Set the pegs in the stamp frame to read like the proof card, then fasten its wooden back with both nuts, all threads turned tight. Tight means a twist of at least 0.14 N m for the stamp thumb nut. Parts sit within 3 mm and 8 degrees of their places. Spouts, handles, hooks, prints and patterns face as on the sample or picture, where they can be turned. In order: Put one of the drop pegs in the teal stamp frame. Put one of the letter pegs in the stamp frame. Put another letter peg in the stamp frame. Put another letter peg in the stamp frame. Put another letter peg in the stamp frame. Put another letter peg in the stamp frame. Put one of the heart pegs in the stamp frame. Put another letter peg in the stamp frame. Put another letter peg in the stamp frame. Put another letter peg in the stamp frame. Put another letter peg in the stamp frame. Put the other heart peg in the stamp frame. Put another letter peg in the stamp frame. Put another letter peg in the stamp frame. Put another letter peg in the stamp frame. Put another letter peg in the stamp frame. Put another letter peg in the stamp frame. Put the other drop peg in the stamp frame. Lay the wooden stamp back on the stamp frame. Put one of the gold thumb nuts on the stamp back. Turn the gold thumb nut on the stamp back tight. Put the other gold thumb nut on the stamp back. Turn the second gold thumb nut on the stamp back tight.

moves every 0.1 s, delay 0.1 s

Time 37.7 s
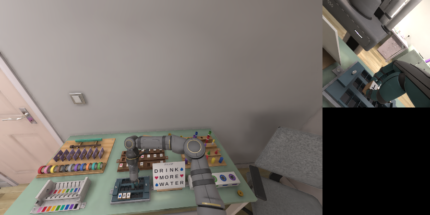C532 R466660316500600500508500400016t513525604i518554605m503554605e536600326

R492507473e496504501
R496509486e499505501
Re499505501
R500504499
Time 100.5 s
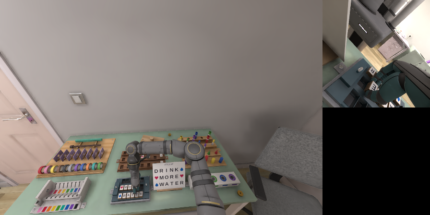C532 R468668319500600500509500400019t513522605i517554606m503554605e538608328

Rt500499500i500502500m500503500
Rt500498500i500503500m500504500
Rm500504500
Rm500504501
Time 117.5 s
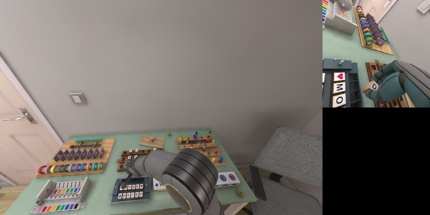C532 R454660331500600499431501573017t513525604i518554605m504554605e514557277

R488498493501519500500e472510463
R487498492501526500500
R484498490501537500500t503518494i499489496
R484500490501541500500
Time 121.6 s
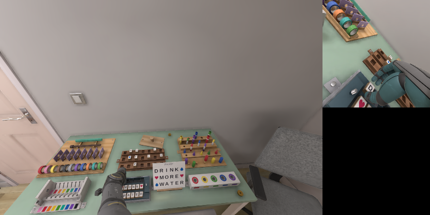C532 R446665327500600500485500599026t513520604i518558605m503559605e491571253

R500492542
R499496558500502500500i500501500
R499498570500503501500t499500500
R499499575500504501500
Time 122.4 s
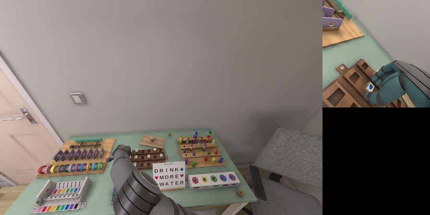C532 R445664363500600500491500600026t512520604i518559605m503559605e487577278

R501511538
R500516521
R500516510
R500512503
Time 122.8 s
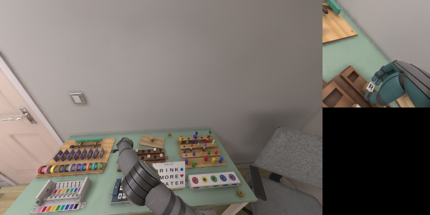C532 R444668375500600500492500600026t512520604i518559605m503559605e486585290

R501507501
hold
hold
hold
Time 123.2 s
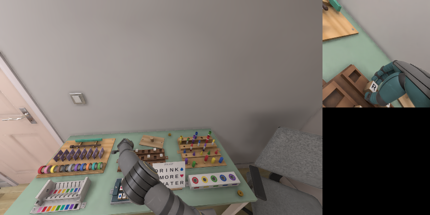C532 R444669375500600500492500600026t512520604i518559605m503559605e486586290

hold
Rt500505500i500495500m500495500
hold
Rt500505500i500495500m500495500
Rt500499500m500494500
Rt501506498i500496499m500498499
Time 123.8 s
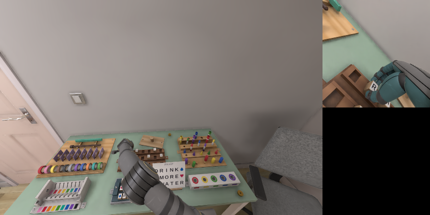C532 R444669375500600500492500600019t513522605i518555605m503554606e486586290

Rt501514496i500492498m500497498
Rt502521493i499489496m500495497
hold
R501497500i499488496m500493497
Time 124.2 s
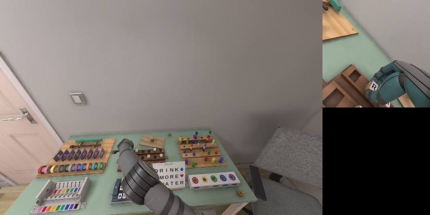C532 R444669375500600500492500600017t513524604i517554605m503554605e486586290

R501491500
R501483498
R501474495
R503472485
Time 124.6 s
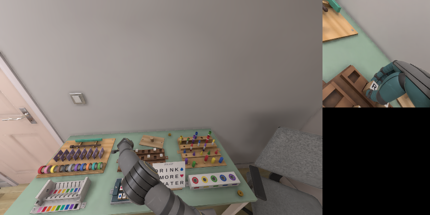C532 R444667375499600500492500600017t513524604i517554605m503554605e487584289

R505477471
R507486454500500499500
R508493440
R509497432
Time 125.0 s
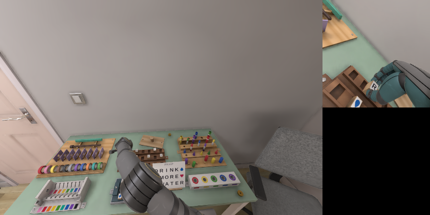C532 R446660366500600500492500600017t513524604i517554605m503554605e489576279

R510499428
R511500427
R511500429
R510501437t501518495
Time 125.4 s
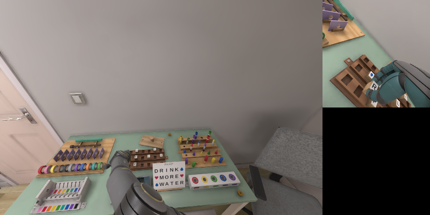C532 R448660343500600500492500600017t513524604i517554605m503554605e492569262

R508503451
R505506467
R503509482
R501509492
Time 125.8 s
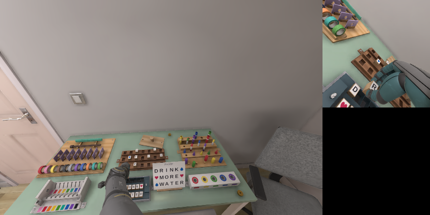C532 R451660329500600500492500600017t513524604i517554605m503554605e495567253

hold
R501502500
hold
hold
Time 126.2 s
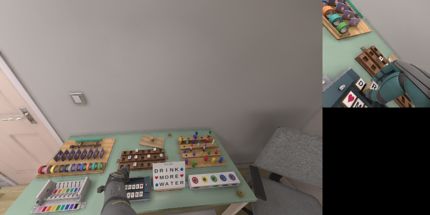C532 R451663327500600500492500600017t513524605i517554605m503554605e494568252

hold
R501503501500498500500
R500506502500496500500t500518494m501494498
R500508502500496500500
R500507502
R501506501
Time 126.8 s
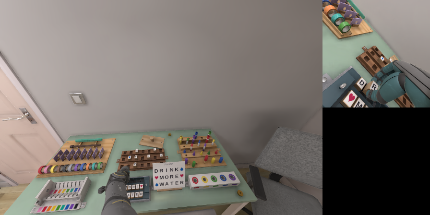C532 R451664327500600500489500599017t511524604i517553605m504554605e493569253

R501506500
R501507500
R501507500
R501507501
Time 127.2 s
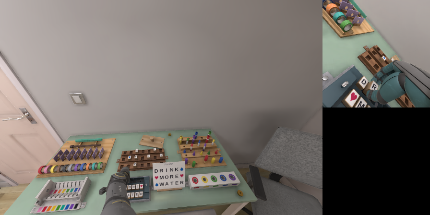C532 R451666327500600500488500599017t511524604i517553605m504554605e493569253

R501506501
hold
Rt502518494
hold
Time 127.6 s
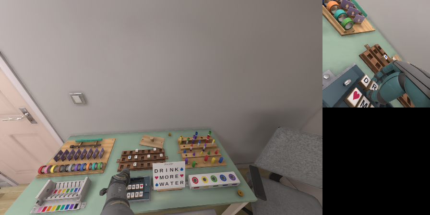C532 R451668327500600500489500599017t511524604i517553605m504554605e491571253

hold
hold
hold
R501500502
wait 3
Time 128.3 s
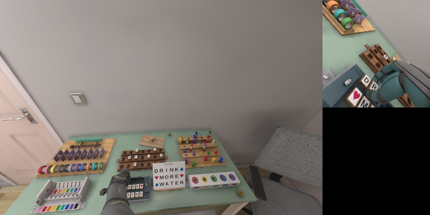C532 R451668327500600500488500599017t512524604i517553605m504554605e491571253

hold
Rt501510497i500494498m500496499
Rt500499500i500499500m500499500
Ri500501500m500501500
Rt500499500i500502500m500502500
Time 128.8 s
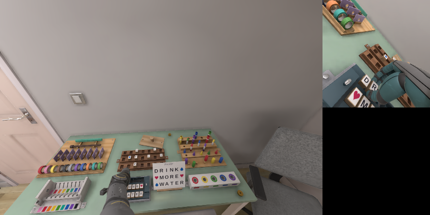C532 R451668327500600500488500599018t512523605i517554605m504554606e491571253

Rt500499500i500503500m500503500
Rt500498500i500503500m500503500
Rt500497500i500503500m500503500
hold
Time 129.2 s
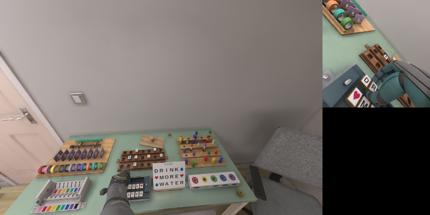C532 R451669327500600500488500599024t512521605i517557605m504558606e491571253

Ri500501500
hold
R501497500t501498500
R501492501
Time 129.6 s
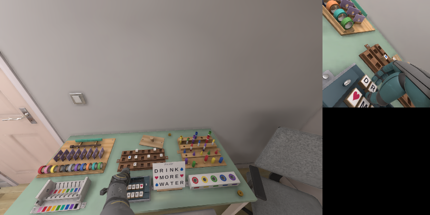C532 R451668327500600500488500599026t512520604i517559605m504559606e491571253

R502488503t501498500
R505485507t500499500
R512487516t500501500
R520491527
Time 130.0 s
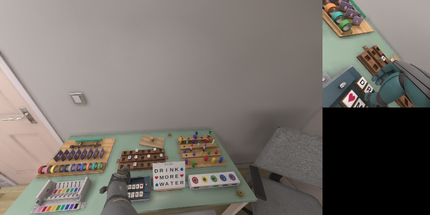C532 R451665328500600500488500599028t512518605i517559605m504559606e493569253

R529496539
R535498548500501501500
R540499555
R542499557500502501500
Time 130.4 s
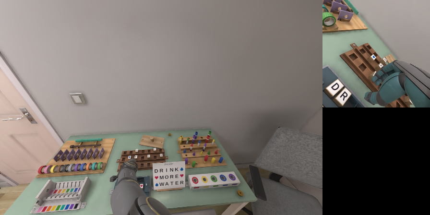C532 R461664342500600500489500599027t512519605i517559605m504559606e495566264

R543500558500502500500
R543499558500502500500
R544499559
R544499559500501500500
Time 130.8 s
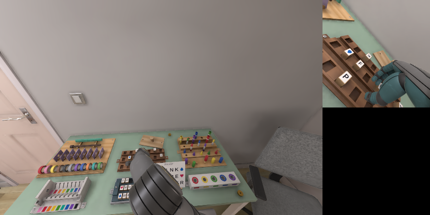C532 R474664360500600500491500600027t512520605i517559605m504559606e500565279

R541500555
R536501547500502500500
R528506536
R519512523
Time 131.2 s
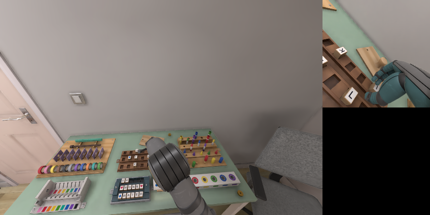C532 R486664376500600499492501600027t512520605i517559605m504559606e507566292

R510516513
R505516505
R502511502
hold
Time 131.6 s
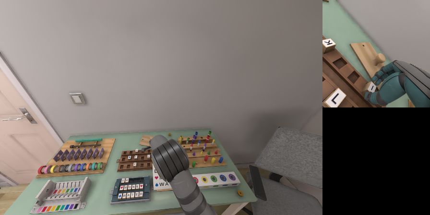C532 R488669379500600499493501600027t512520605i517559605m504559606e506569297

hold
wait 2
Rt500505500i500495500m500494500
hold
Rt500505500i500495500m500494499
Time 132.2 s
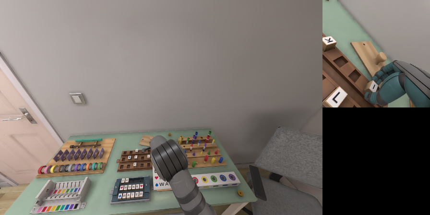C532 R488670379500600500493500600025t512520605i517558605m504558606e506570297

Rt500499500i500494500m500496499
Rt501507499i500496499
Rt501515496i500492497m500496498
Rt502522493i500490496m500494498
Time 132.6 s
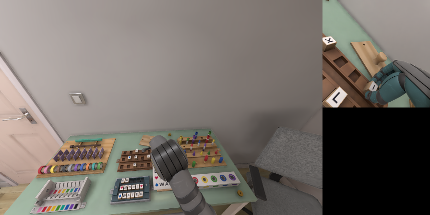C532 R488669379500600500493500600019t512521605i517553606m504553606e506570297

Rt502520493
R500497500t502520493i499488496m500492497
R500491500
R500483499
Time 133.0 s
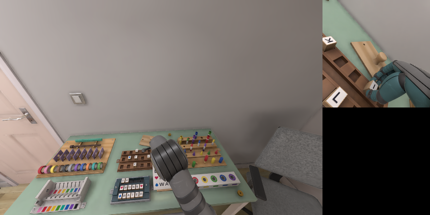C532 R488669379500600500493500600017t513524604i518554605m503554606e506570297

R498474496
R493473487
R485478475
R477487461
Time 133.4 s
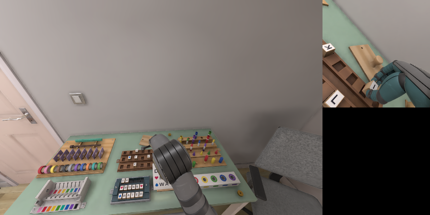C532 R487663378500600500493500600016t513524604i517554605m503553606e508566293

R469493450
R464497442
R462499438
R461500436500500500500
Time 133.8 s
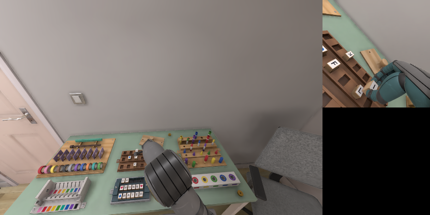C532 R479660364500600500493500600016t513524604i517554605m503553606e504563281

R461500436
R461499437
R463499439
R468501446t501519494i500487496
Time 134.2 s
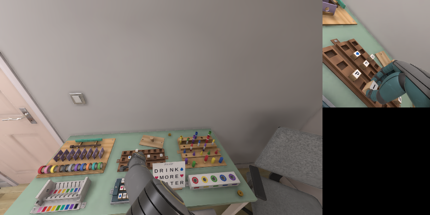C532 R466660344500600500493500600016t513524604i517554605m503553606e499563264

R474503458
R483506472
R491508485
R496508494
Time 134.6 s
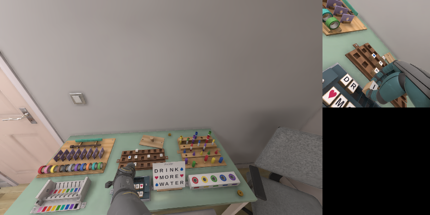C532 R457661328500600500493500600017t513524605i517553605m503553606e497565253

R499506498
hold
hold
hold
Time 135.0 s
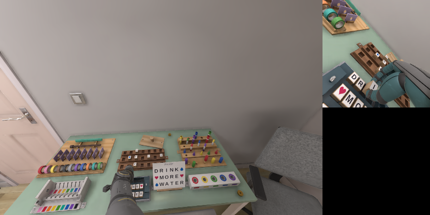C532 R456663327500600500493500600017t513524605i517553605m503553606e496566252

R501502502500497500500
R502505502500494500500
R502507502
R502507501
R501506501
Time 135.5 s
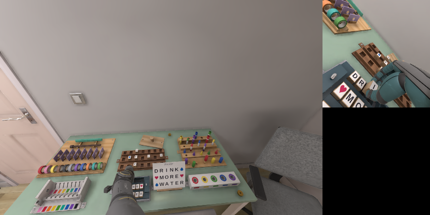C532 R456664328500600500488500599017t513524605i517553605m503553606e496566253

R501506501t500519493
R501506501
R501507501
R501507501
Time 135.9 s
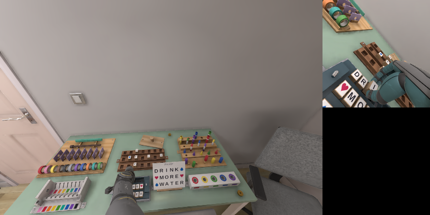C532 R456666328500600500487500599017t512524604i517553605m503553605e495567253

R501506501
hold
hold
hold
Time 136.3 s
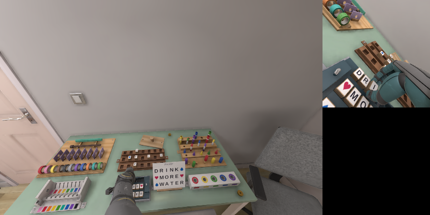C532 R456668328500600500487500599017t512524604i517553605m503553605e494568254

hold
Rt500510497i500494498m500496499
Rt501500500i500499500m500499500
Rt500499500i500501500m500501500
Rt500499500i500502500m500502500
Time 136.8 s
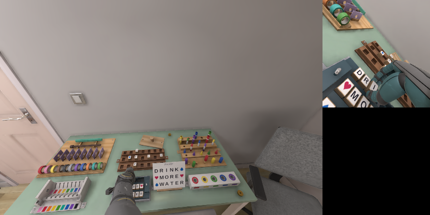C532 R456668328500600500487500599018t512523604i517553605m503554606e494568253

Rt500499500i500502500m500503500
Rt500498500i500503500m500503500
Rt500497500i500503500m500503500
Rt500498500i500503500m500503500
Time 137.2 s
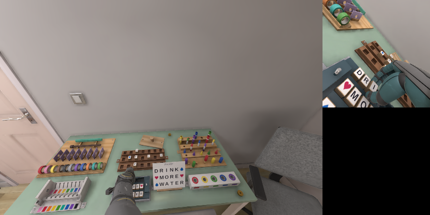C532 R456668328500600500487500599023t512521604i517556606m503556606e494568253

hold
R501500500
R501497500
R501491500
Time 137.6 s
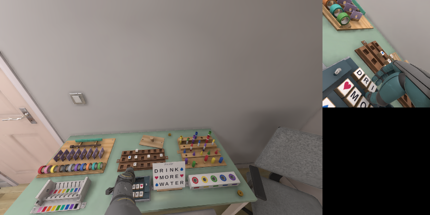C532 R456668328500600500487500599026t512520604i517559606m503559606e494568253

R503483503
R506476509
R514475521t501500500
R522482534i501500500m501500499
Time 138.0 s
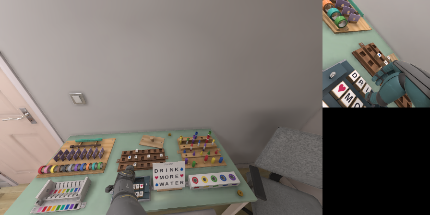C532 R457663329500600500487500599027t512519604i517559606m503559606e496566254

R533490546500501500500
R542496553500502500500
R549498555
R554499554500502501500
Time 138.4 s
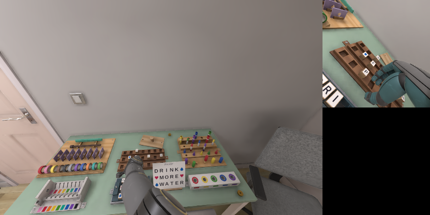C532 R467660342500600500488500599027t513519604i518559606m504559605e500562262

R558499551500502501500
R561499547500503500500
R561502542
R558508535501502500500
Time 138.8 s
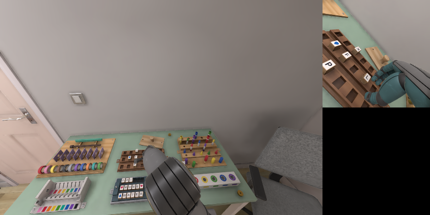C532 R484660358500600500491500600027t513519604i518559606m504559605e506560276

R548515526
R534522517
R520524509
R509521504
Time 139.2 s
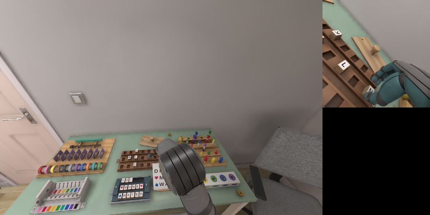C532 R498665366500600500492500600027t513519604i518559606m504559605e512560286

R504515502
hold
hold
hold
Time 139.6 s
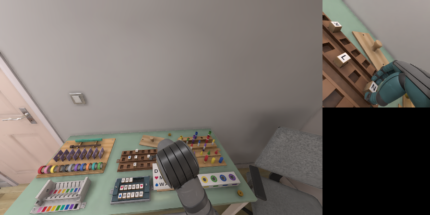C532 R500669367500600500492500600027t513519604i518559606m504559605e510563290

R501500500
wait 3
Rt500505500i500494500m500496500
hold
Ri500494499m500496500
Rt500499500i500498499m500496500
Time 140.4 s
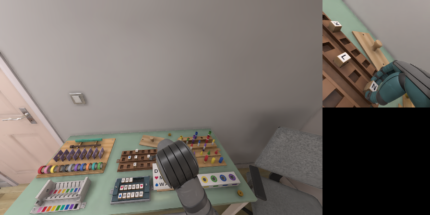C532 R500670367500600500492500600020t513522605i518555606m504556605e510563290

Rm500496500
Rm500498500
Rt501509498i500496499m500500499
Rt501517496i499492498m500498499
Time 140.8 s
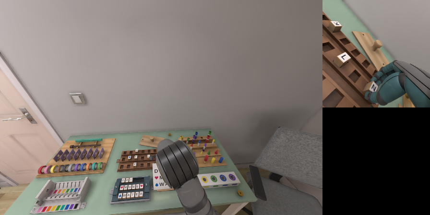C532 R500669367500600500492500600020t513520605i518554605m504553605e510563290

Rt502521493i499488496m500496498
Rt502518494m500494498
R500497500i500487496
R500492500
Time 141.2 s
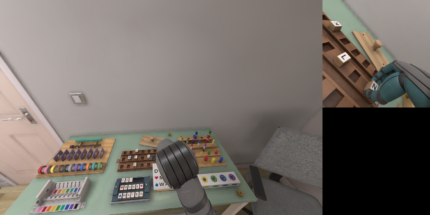C532 R500670367500600500492500600017t513525604i518554605m504554605e510563290

R499483500
R497474499
R488472496
R475478491
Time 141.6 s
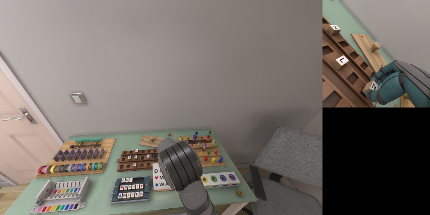C532 R500666367500600500492500600017t513524604i519553605m504554605e512561288

R462486483
R450493475499500500500
R444497467
R443499460e474506463
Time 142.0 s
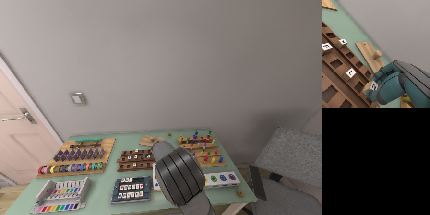C532 R487660361500600500492500600017t513524604i519553605m504554605e507560278

R447499453e478505459
R452499447e484504456
R459499443e490503454
R465500441e495503454
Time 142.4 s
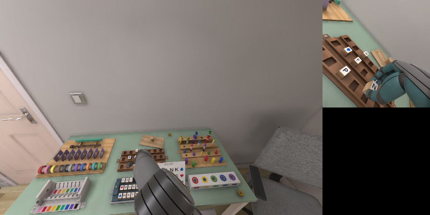C532 R473660349500600500492500600017t513524604i519553605m504554605e502561269

R474501447e499503460
R482503457e500503469
R490506472e499504480
R495508485e496504490
